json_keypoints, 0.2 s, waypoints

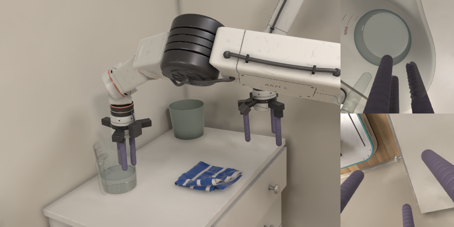R 484 -130 892, -4 -2 -100, 88 47 -4, 99. L 779 192 891, 9 -1 -100, -56 -83 -4, 25. Camera 51 948 1383, 56 -76 -32, -82 -56 -10
{"right": {"points": [488.3, -127.8, 1012.2, 431.7, -158.2, 894.7, 536.5, -102.3, 889.9]}, "left": {"points": [768.7, 192.4, 1010.7, 766.3, 173.0, 890.1, 791.7, 210.6, 892.1]}}

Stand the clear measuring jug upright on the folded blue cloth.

{"right": {"points": [489.1, -127.4, 1011.8, 432.8, -158.7, 894.4, 536.7, -101.2, 889.3]}, "left": {"points": [762.7, 194.0, 1010.6, 765.7, 181.4, 890.5, 781.1, 204.0, 891.7]}}
